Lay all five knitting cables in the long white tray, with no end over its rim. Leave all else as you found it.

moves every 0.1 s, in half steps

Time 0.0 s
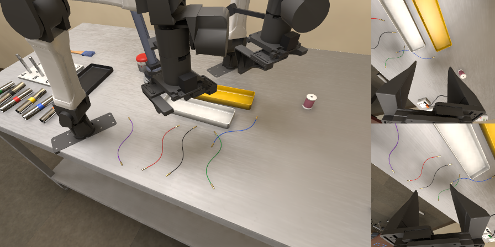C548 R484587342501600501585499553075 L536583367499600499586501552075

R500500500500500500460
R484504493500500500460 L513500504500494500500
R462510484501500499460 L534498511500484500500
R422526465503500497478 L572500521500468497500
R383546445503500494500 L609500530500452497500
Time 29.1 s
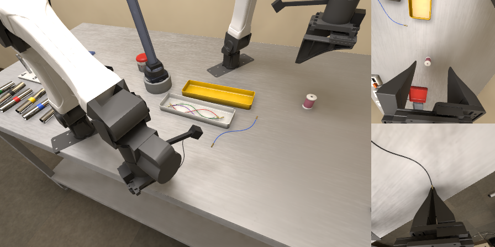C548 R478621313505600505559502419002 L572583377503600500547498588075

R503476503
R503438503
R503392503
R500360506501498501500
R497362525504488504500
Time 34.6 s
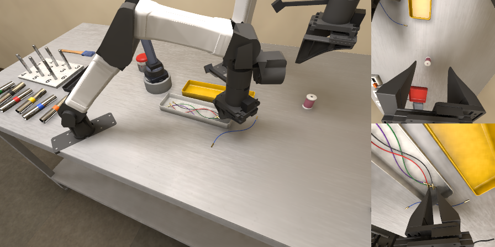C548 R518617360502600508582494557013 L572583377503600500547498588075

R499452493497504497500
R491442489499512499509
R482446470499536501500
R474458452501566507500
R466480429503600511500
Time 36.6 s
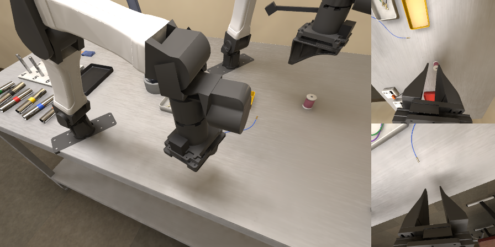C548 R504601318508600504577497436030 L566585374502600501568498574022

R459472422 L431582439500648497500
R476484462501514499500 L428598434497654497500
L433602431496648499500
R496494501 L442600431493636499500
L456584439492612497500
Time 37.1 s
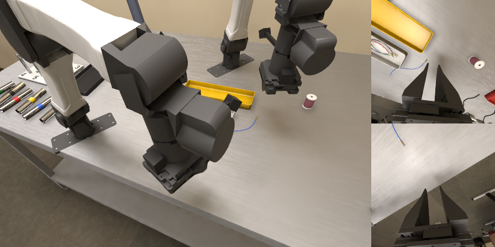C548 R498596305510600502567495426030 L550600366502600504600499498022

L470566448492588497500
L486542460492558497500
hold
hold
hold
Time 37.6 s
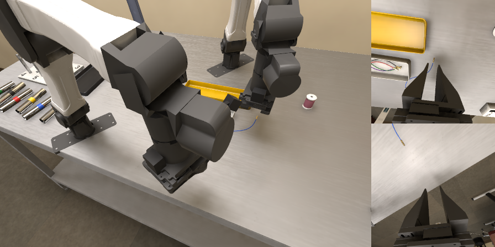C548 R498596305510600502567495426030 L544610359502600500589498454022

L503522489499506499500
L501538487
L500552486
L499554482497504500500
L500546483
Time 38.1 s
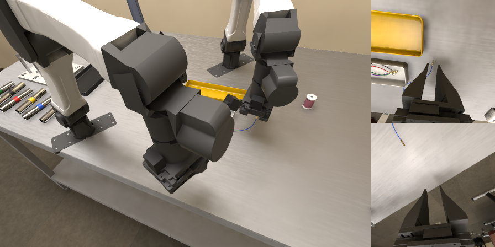C548 R498596305510600502567495426030 L544615359502600501588498453022

L500538483
L501528487
L501520490
hold
hold
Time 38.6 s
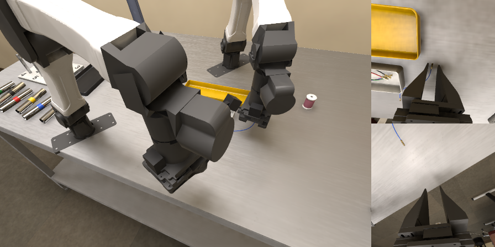C548 R498596305510600502567495426030 L544621358502600500588498452022

L501508493497502500478
hold
hold
hold
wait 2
L494478497
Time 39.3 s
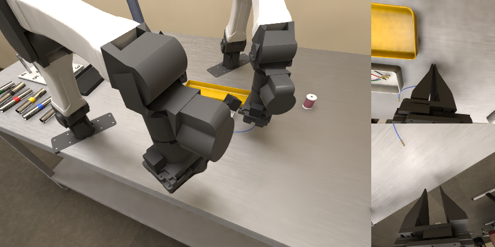C548 R498596305510600502567495426030 L545621357504600499588496452003

L494446497
L494404497
L493374504501504501500
L480374514507518501500
L462388530511540500500
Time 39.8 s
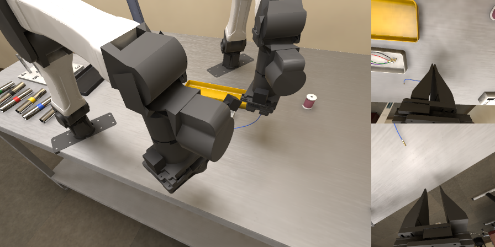C548 R498596305510600502567495426030 L544605352503600493587494451003

L435404540516574499500
L411416544516604496500
L394430541514626494500
L390444537511634494500
L404462531511624494500
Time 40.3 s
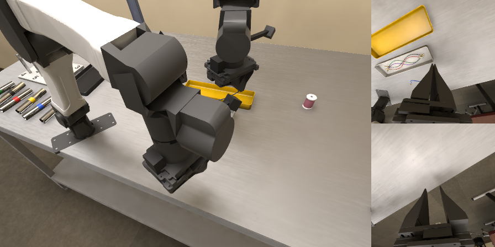C548 R498596305510600502567495426030 L526590357502600495548495412003

L428478521508602494500
L458490514507570496500
hold
hold
hold
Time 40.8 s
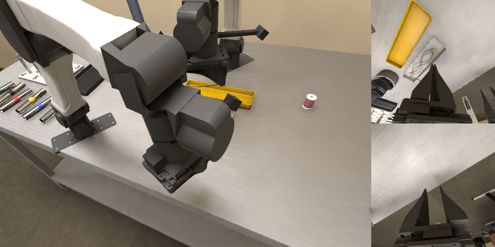C548 R498596305510600502567495426030 L516588359502600498506497400003

hold
hold
L501498501500502500500
hold
hold
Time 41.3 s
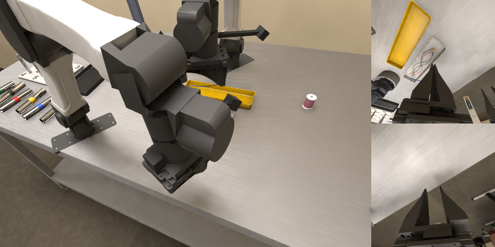C548 R498596305510600502567495426030 L516588359502600498504498400003

hold
hold
hold
L501516499
L501538496
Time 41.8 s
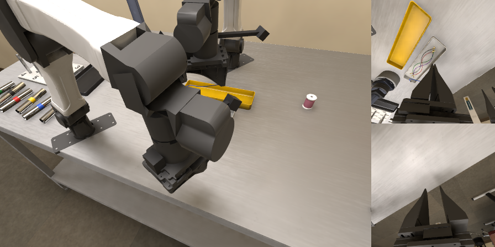C548 R498596305510600502567495426030 L517589360502600499504498400003

L503566492
L501586484497500503500
L499598479
L494604475
L491598472
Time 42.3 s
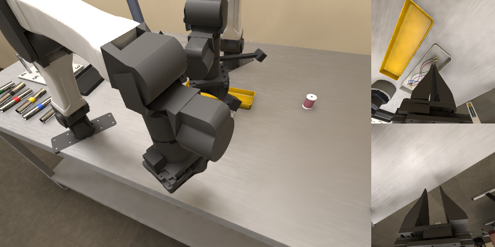C548 R498596305510600502567495426030 L518605361504600502505502400003

L490588473
L489570472
L489554475
L491538477
L493526482493502504510
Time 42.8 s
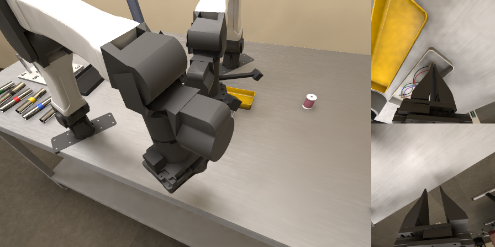C548 R498596305510600502567495426030 L518616359503600500505500400003

hold
hold
hold
hold
hold
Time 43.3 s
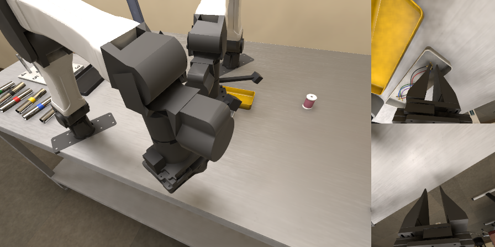C548 R498596305510600502567495426030 L517617358502600498505498400013

hold
hold
hold
L497482500
L497460500
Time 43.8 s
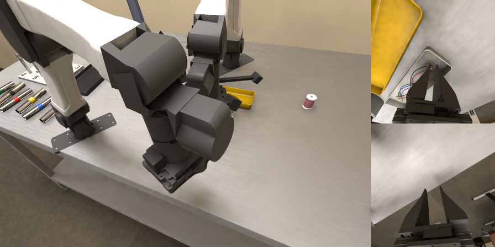C548 R498596305510600502567495426030 L517617357502600497505497400013

L497434500
L501418507503502500532
L507420524
L513430544
L520442565
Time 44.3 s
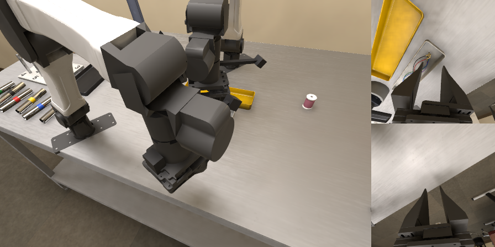C548 R498596305510600502567495426030 L517603357501600494504494400045

L523448576
L521456578
L517466568
L511478551
hold
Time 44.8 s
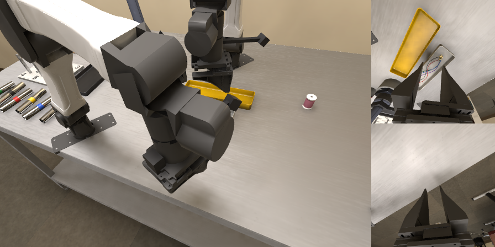C548 R498596305510600502567495426030 L520596367501600496503496400045

hold
hold
hold
hold
hold
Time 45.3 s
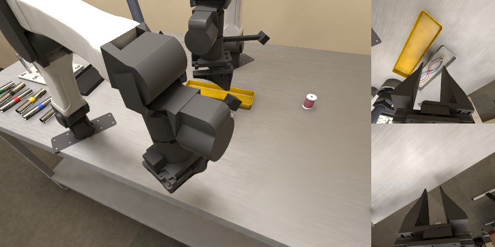C548 R498596305510600502567495426030 L520595369502600497503497400045

hold
hold
hold
hold
hold
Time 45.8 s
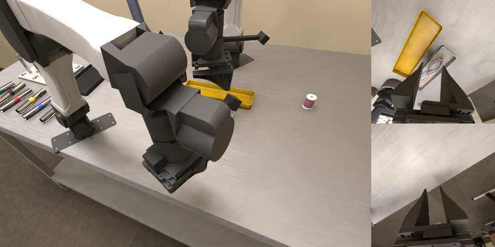C548 R498596305510600502567495426030 L520595369502600497503497400045

done
